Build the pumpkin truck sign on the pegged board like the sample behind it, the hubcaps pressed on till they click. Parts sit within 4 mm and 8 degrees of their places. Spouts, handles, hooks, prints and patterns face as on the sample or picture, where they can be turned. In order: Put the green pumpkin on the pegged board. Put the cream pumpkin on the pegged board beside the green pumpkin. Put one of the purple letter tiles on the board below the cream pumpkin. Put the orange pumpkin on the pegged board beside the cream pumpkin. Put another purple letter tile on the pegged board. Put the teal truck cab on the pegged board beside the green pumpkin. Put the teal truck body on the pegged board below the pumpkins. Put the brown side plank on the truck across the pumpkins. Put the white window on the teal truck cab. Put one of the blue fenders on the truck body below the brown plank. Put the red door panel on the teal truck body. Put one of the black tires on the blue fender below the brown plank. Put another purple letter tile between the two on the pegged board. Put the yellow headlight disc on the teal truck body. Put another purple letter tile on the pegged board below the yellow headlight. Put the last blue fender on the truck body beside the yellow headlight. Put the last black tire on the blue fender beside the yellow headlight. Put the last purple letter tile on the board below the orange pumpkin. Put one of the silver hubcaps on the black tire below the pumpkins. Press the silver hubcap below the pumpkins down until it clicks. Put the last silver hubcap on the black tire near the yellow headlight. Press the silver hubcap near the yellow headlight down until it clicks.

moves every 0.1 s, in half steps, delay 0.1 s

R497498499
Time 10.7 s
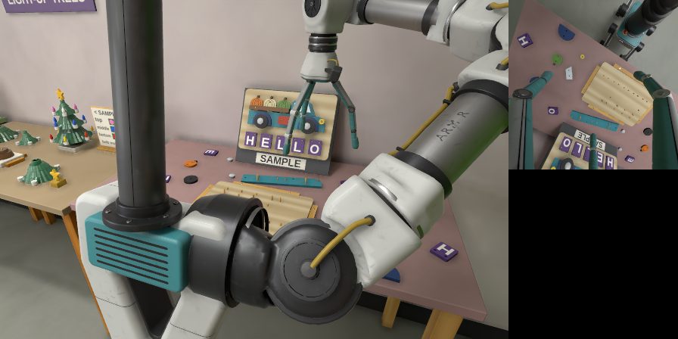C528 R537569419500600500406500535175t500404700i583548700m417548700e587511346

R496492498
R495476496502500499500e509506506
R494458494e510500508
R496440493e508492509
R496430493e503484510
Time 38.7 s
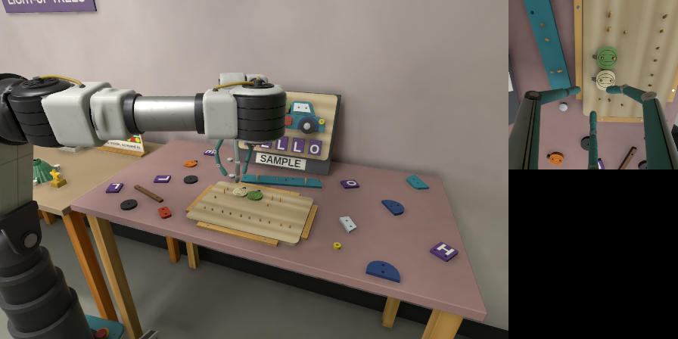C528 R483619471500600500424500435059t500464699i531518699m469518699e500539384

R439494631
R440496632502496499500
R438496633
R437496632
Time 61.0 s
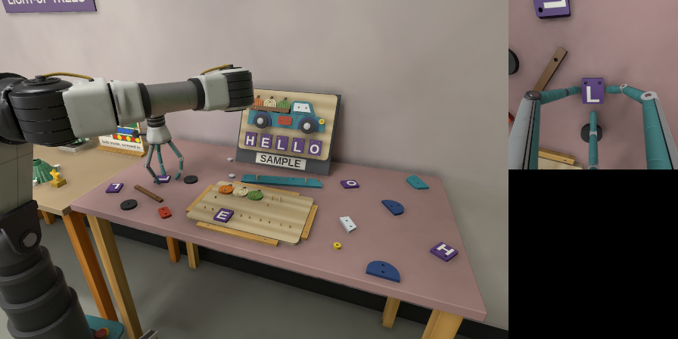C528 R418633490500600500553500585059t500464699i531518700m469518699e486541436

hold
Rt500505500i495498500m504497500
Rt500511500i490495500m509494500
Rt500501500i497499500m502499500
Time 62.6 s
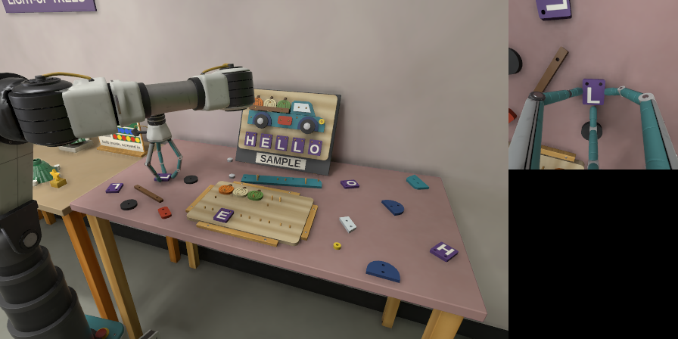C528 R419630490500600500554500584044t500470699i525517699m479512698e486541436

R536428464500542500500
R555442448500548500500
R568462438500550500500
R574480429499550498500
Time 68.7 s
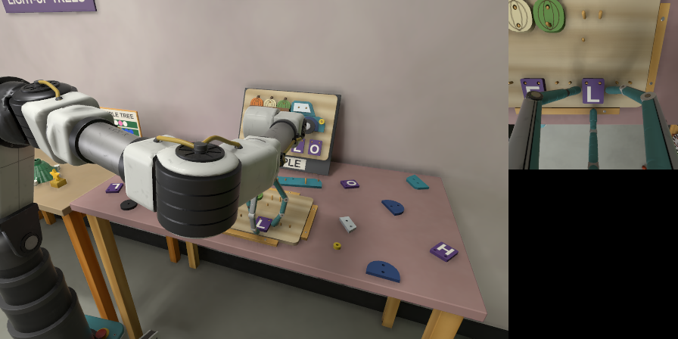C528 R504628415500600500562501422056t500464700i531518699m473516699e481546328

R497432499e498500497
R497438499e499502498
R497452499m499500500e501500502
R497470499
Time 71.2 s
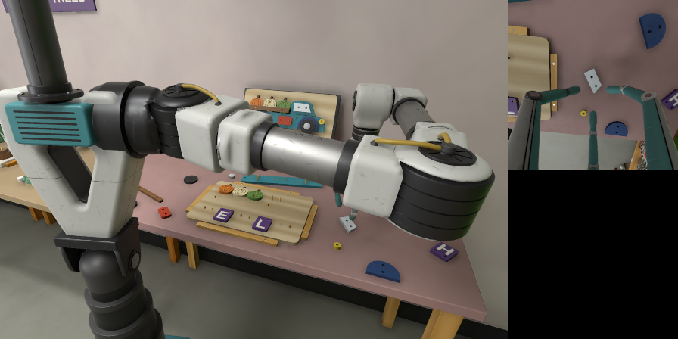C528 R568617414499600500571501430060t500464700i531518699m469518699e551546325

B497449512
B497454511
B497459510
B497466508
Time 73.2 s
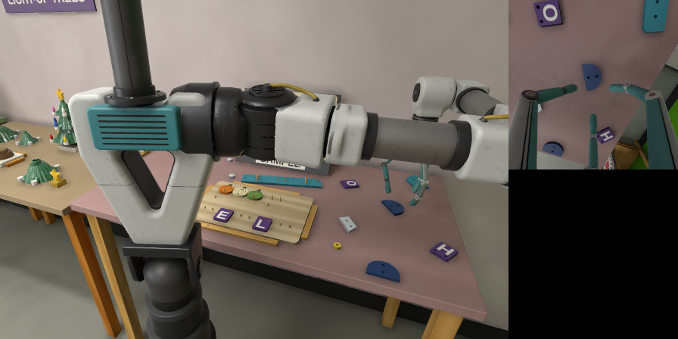C528 R611617434499600499588500453074t500457700i538522699m462522699e596544344

R585498610501456497500
R584498611501456497500
R583500609501456497500
R583500609502458499500
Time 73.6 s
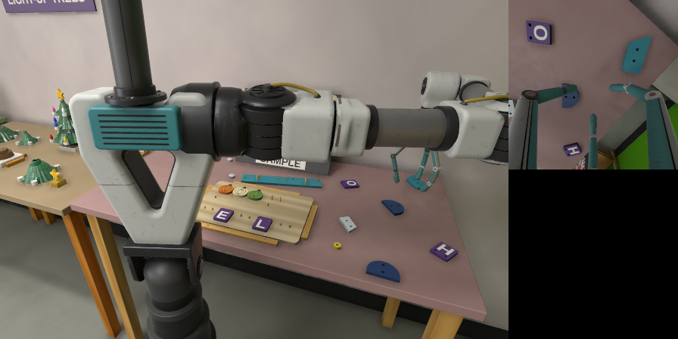C528 R625618452499600499597501475074t500457700i538522699m462522699e600542364

R584502608503458498500
R582506604503458498500
R571520590502466496500
R555534572501476497500
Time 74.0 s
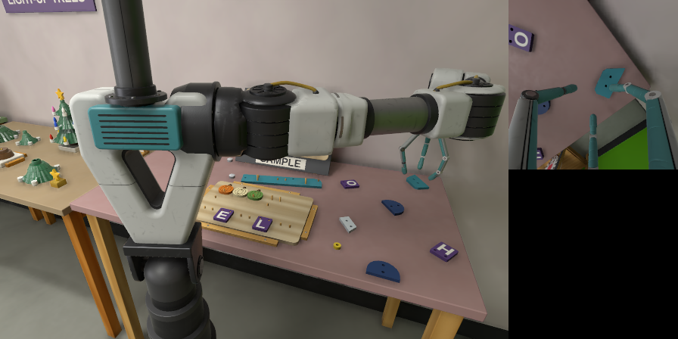C528 R639619470499600500600501498074t500457700i538522699m462522699e599541386

R534542545
R518538522
R506526506
R500516500
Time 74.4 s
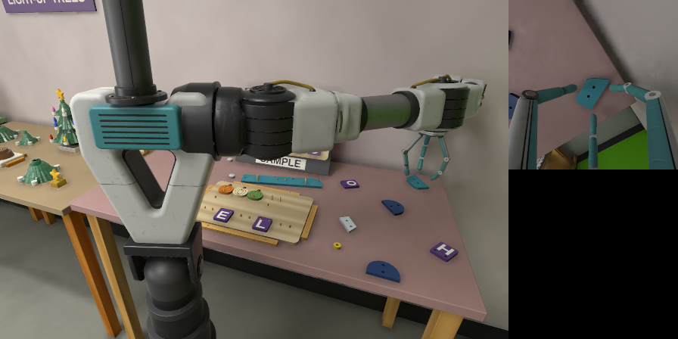C528 R645625477499600499600501506074t500457700i538522699m462522699e595543402

hold
hold
hold
hold
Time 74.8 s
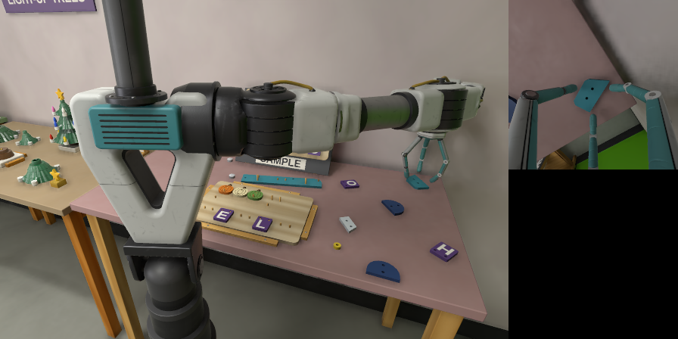C528 R645627478500600500600500506074t500457700i538522699m462522699e595544403

R497506495502500499500
R499516494
R499524494
R498526497
R498520497
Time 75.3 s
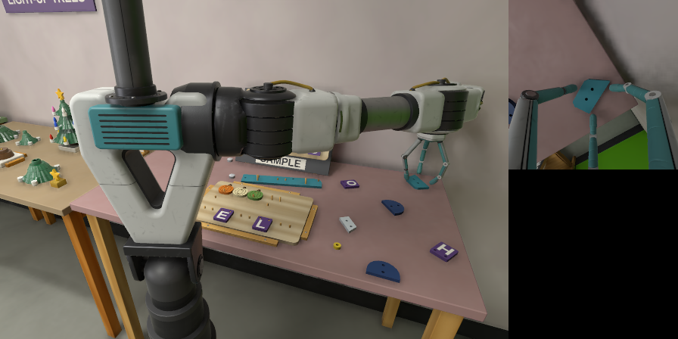C528 R646630477500600500600500506074t500457700i538522699m462522699e595545402

R496514498
hold
hold
hold
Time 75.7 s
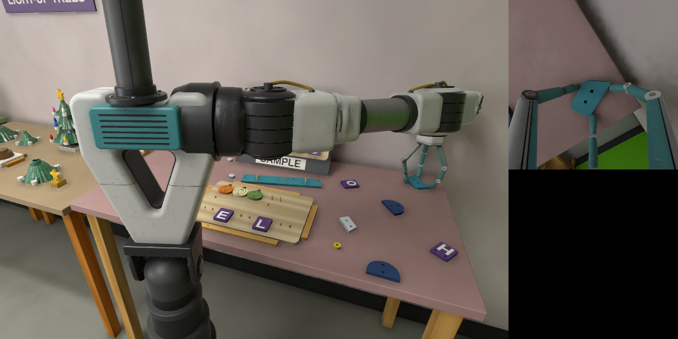C528 R646633477500600500600500506074t500457700i538522699m462522699e595546403

hold
Rt500506500i495497500m505497500
Rt500511500i491494500m509494500
Rt500511500i490494500m510494500
Rt500502499i497498499m503498499
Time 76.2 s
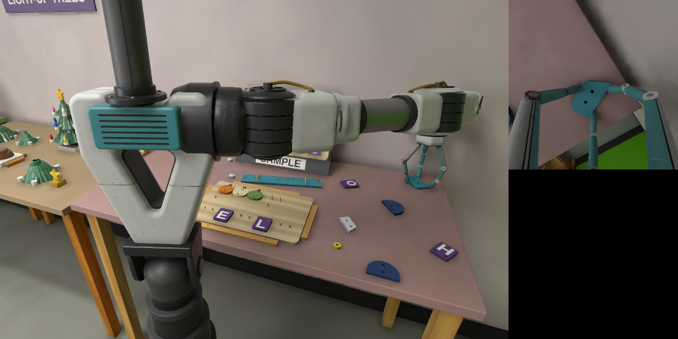C528 R645633477500600500600500506063t500462700i533520700m467519699e595546403

R498498497t500505499i496496499m505496499
Rt500506498i497496499m503496499
Rt500509498i495495499m505494499
hold
hold
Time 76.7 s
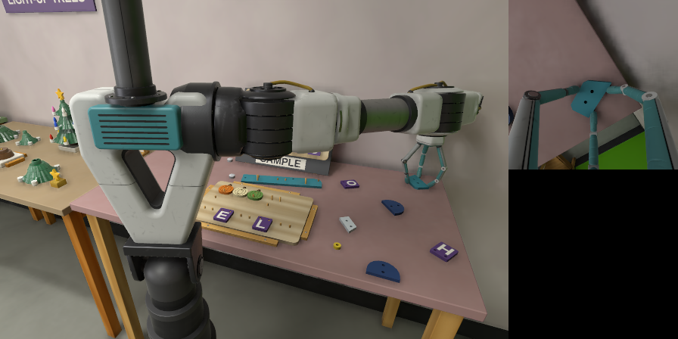C528 R646633477500600500600500506061t500462699i531519699m469519699e595546403

R496478498t500508499i496494499
R493458497500502500500
R482434494500514500500e503474489
R466420490500528500500
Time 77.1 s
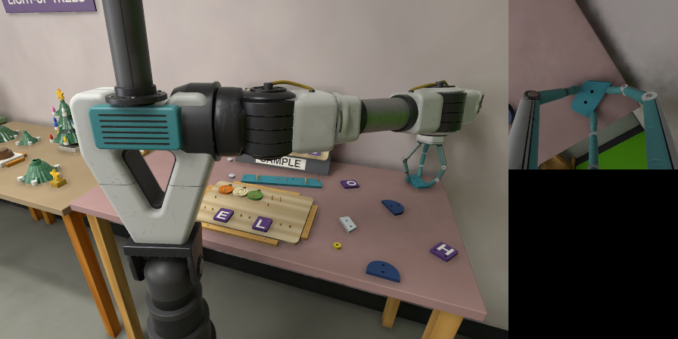C528 R646631477500600500600500506060t500463699i531519699m469519699e595545403

R440426483500540500500i496493499m504493499
R417442478500546500500
R397464474500550500500
R389480472500550500500
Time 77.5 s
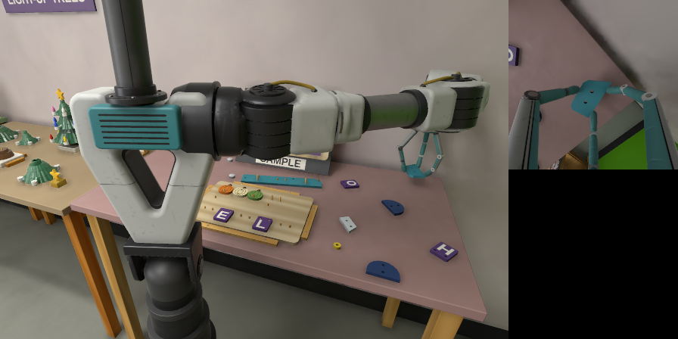C528 R638620476500600500599500488060t500462699i531519699m469518699e597541394

R384490470500552500500
R384494470501552502500t500508499i497494499m503493499
R384496470499552503500
R384498470499552503500
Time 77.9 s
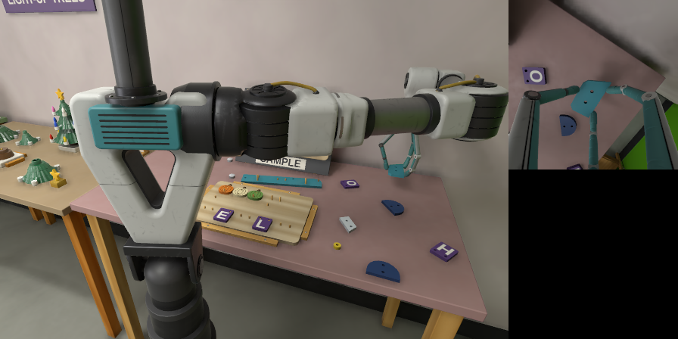C528 R621618472501600501592499461060t500462699i531519699m469518699e599541383

R382498471499550503500
R382498471498550501500
R384498470500550500500
R384498470500552500500
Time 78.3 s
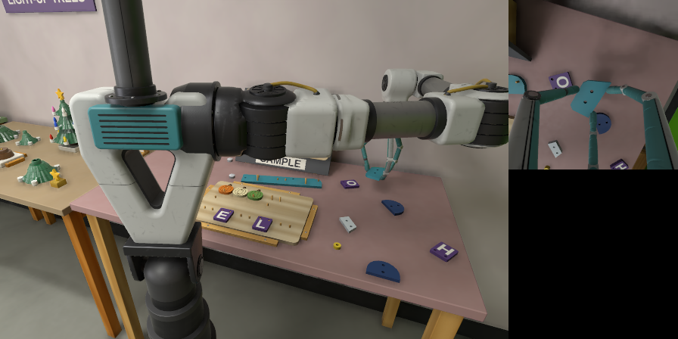C528 R602618467501600500577500437060t500462699i531518699m469518699e600541377

R384498470501552502500
R385496469499552503500
R385496469499550503500
R384496470499550503500
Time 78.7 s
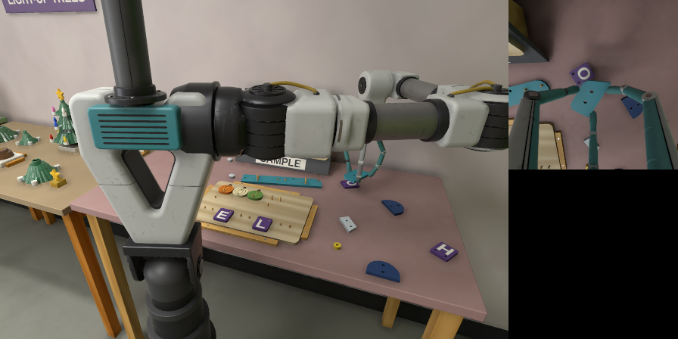C528 R584618463501600501557500418060t500462699i531518699m469518699e600541374

R385498472500550500500
R385498472500552500500
R385498472500552500500
R384498470501552502500
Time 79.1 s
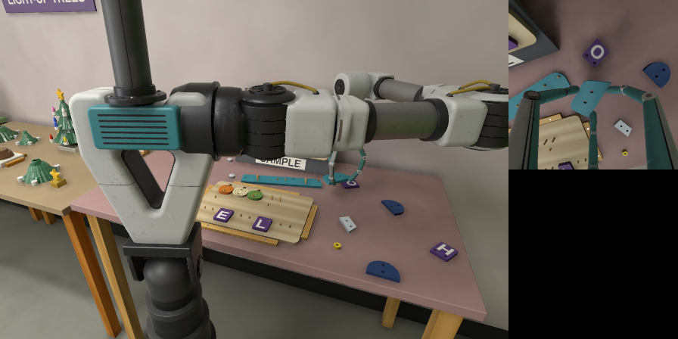C528 R566618458501600500532500405060t500462699i531518699m469518699e600541376

R384498470499550503500e498496536
R384498470499550503500e496492544
R384498470498550501500
R385498472500552500500
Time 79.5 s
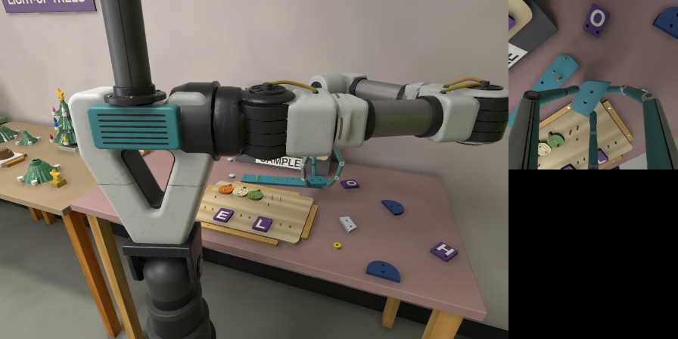C528 R548618454501600500504500400060t500462699i531518699m469518699e600541382

R385498472500552500500
R386500471500550500500
R392510472501542502500
R403520475501530502500
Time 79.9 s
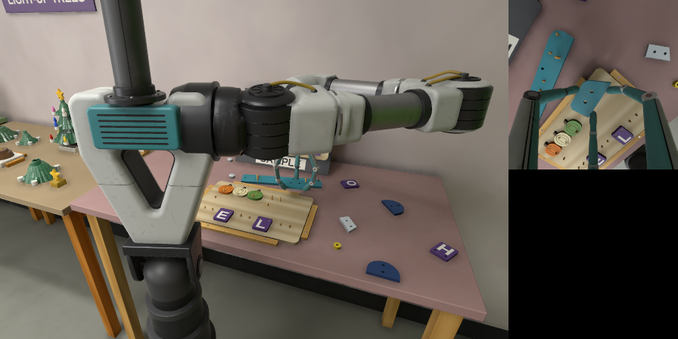C528 R530619449501600500476501403060t500462699i531518699m469518699e597540394

R430528482501518502500e481500554
R457532487e490504530
R479526492498504501500
R490518495
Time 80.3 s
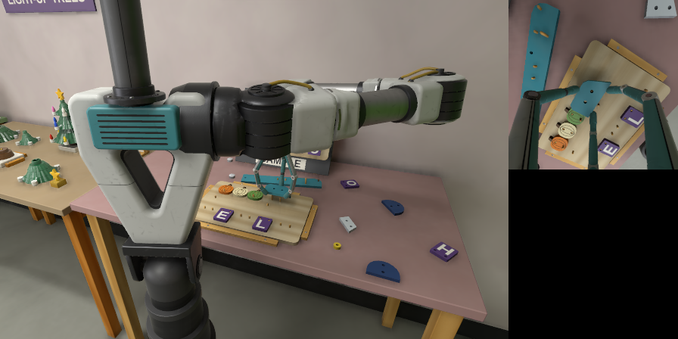C528 R517623446501600501464501407060t500462699i531518699m469518699e594540405

R496510498
hold
hold
hold
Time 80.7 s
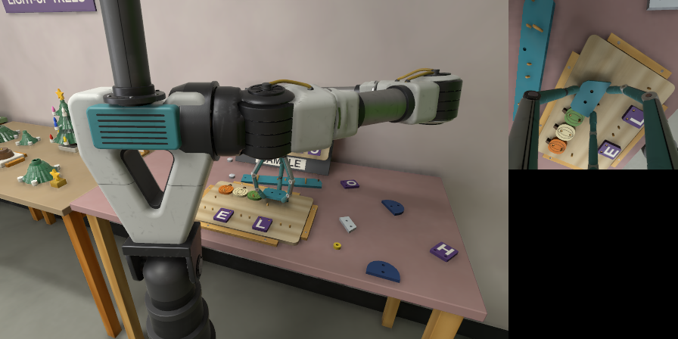C528 R516625446500600500463500407060t500462699i531518699m469518699e594541406

hold
R497498499502498499500
R498500501
R498502501
R497506499
R499510498
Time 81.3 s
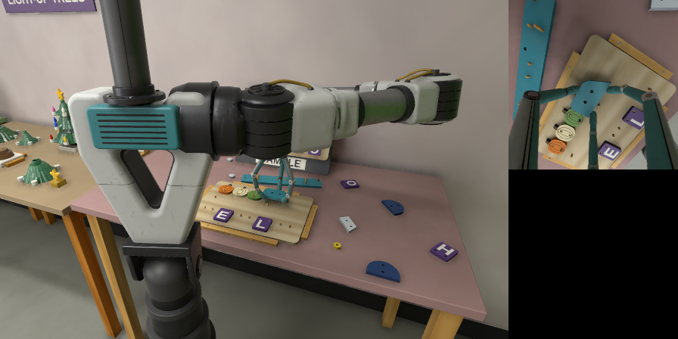C528 R516626446501600500464501407060t500462699i531518699m469518699e594541406

R499512498
R499512498
R499512498i498494499m503494499
R497512499
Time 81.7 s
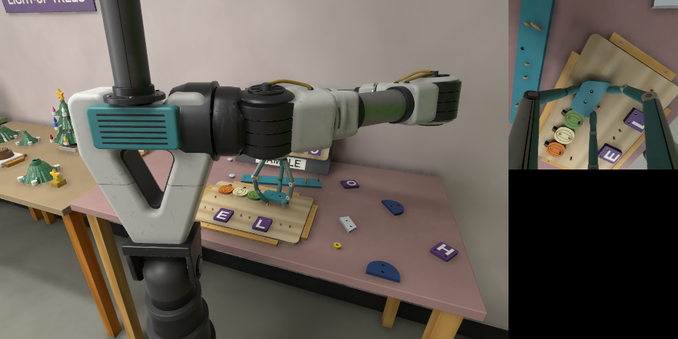C528 R516628446501600500464501407060t500462699i531518699m469518699e594541406

R497512499
R497508499
hold
hold
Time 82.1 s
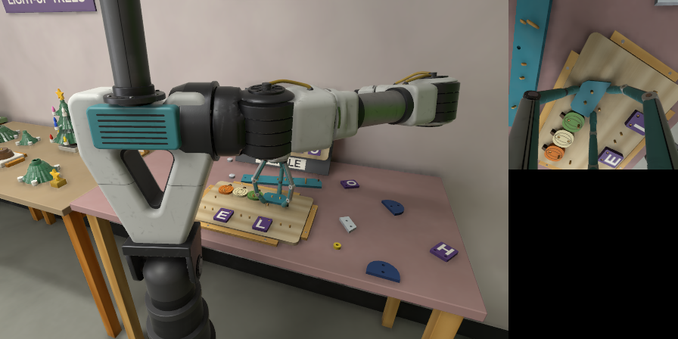C528 R516630446501600500464501407060t500462699i531518699m469518699e594542407

hold
Rt500504500i499497500m502497500
Rt500501500i499500500m500500501
R499496498t500499500i501500500m499501500
Rt500499500i502501500m498501500
R497494499t500498500i503501500m497501500
R497490499t500497500i503501500m497501500
